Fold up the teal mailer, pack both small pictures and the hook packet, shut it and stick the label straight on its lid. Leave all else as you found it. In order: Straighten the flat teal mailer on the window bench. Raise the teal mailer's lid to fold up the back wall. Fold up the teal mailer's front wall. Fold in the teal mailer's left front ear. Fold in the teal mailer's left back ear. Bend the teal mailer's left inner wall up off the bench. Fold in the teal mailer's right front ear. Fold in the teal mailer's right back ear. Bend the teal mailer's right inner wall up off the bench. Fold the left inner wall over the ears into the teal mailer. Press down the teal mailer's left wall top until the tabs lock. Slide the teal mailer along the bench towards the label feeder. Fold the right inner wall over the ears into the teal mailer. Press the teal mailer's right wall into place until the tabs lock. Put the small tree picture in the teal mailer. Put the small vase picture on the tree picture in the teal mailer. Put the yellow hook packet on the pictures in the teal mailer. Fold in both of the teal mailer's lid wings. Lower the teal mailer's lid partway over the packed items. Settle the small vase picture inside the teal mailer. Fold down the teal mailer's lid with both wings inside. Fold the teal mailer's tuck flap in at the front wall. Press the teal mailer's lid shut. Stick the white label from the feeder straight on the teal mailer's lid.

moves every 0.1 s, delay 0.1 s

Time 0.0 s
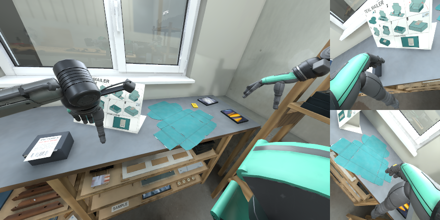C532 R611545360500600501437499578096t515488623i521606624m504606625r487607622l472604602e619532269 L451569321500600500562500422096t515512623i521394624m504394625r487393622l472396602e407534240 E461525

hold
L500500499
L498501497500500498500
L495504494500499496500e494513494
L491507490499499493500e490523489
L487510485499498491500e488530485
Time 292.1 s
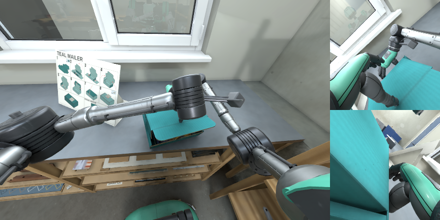C546 R508606358466594496410466474080t515499624i521593626m504594625r487595622l473596607e569580292 L518571325502597525496525403096t516508623i521394624m504394625r488393622l472396602e433554284 E488536

hold
hold
hold
hold
hold
hold
hold
hold
hold
Lt502501500
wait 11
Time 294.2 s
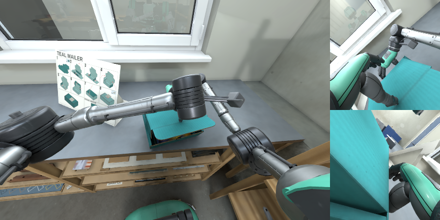C546 R508606358466594496410466474080t515499624i521593626m504594625r487595622l473596607e569580292 L518571325502597525496525403096t516507624i521394624m504394625r488393622l472396602e433554284 E488536

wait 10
Lt503502499
hold
hold
Lt501502500
hold
hold
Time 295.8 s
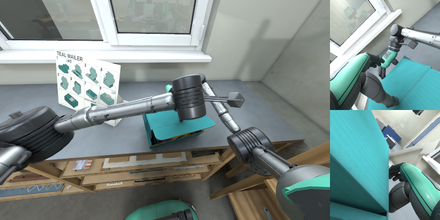C546 R508606358466594496410466474080t515499624i521593626m504594625r487595622l473596607e569580292 L518571325502597525496525403096t517507623i521394624m504394625r488393622l472396602e433554284 E488536

Lt500501500
hold
hold
Lt499502499
Lt499502499
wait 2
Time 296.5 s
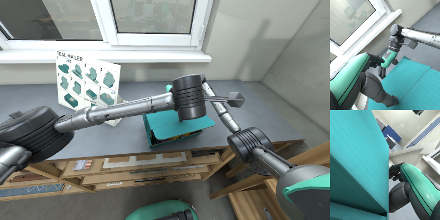C546 R508606358466594496410466474080t515499624i521593626m504594625r487595622l473596607e569580292 L518571325502597525496525403096t516506623i521394624m504394625r488393622l472396602e433554284 E488536

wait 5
Lt499502500
hold
hold
Lt499502499
hold
hold
hold
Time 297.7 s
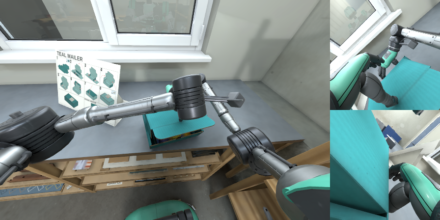C546 R508606358466594496410466474080t515499624i521593626m504594625r487595622l473596607e569580292 L518571325502597525496525403096t516505623i521394624m504394625r488393622l472396602e433554284 E488536

hold
hold
hold
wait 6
R499500502 L498499505
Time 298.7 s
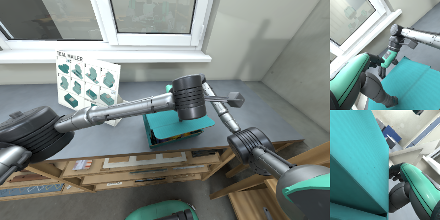C546 R508606358466594496410466474080t515499624i521593626m504594625r487595622l473596607e569580292 L518571325502597525496525403096t516505623i521394624m504394625r488393622l472396602e433554284 E488536

R499500503 L496499511
L495499514
L495500514e496495501
R500499500 L495500514
